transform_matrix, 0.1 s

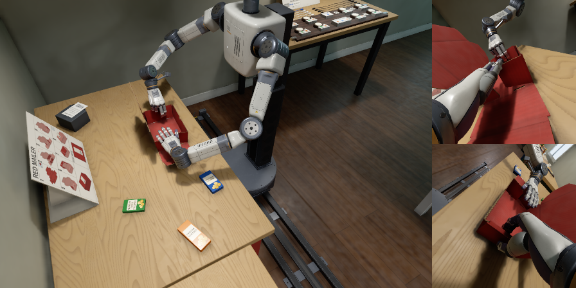R 501 -124 45, 3 -2 -100, 4 100 -2, 16, tips 16 35 124, 23 66 125, 6 66 124, -10 43 54, -22 41 51. L 530 120 7, -8 -51 -86, -6 86 -51, 27, tips 55 -106 71, 27 -143 97, 4 -154 102, -18 -145 97, -39 -123 84. Base. Camera 803 1122 1041, -32 -63 -71, -88 47 -1
right matrix: -0.999 0.036 0.026 0.501 0.035 0.999 -0.024 -0.124 -0.027 -0.023 -0.999 0.045; gripper: 0.016; thumb: 0.016 0.035 0.124; index: 0.023 0.066 0.125; middle: 0.006 0.066 0.124; ring: -0.010 0.043 0.054; little: -0.022 0.041 0.051
left matrix: -0.995 -0.061 -0.078 0.530 -0.012 0.859 -0.513 0.120 0.098 -0.509 -0.855 0.007; gripper: 0.027; thumb: 0.055 -0.106 0.071; index: 0.027 -0.143 0.097; middle: 0.004 -0.154 0.102; ring: -0.018 -0.145 0.097; little: -0.039 -0.123 0.084
base: 0.000 0.000 0.000

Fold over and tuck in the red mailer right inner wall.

right matrix: -0.999 0.044 0.000 0.499 0.044 0.998 -0.032 -0.129 -0.002 -0.032 -0.999 0.027; gripper: 0.001; thumb: 0.015 0.039 0.122; index: 0.023 0.065 0.124; middle: 0.006 0.064 0.124; ring: -0.010 0.043 0.056; little: -0.021 0.041 0.051
left matrix: -0.992 -0.076 -0.101 0.533 -0.016 0.868 -0.496 0.119 0.125 -0.490 -0.862 -0.007; gripper: 0.029; thumb: 0.052 -0.104 0.075; middle: 0.004 -0.153 0.102; ring: -0.018 -0.144 0.097; little: -0.041 -0.120 0.088
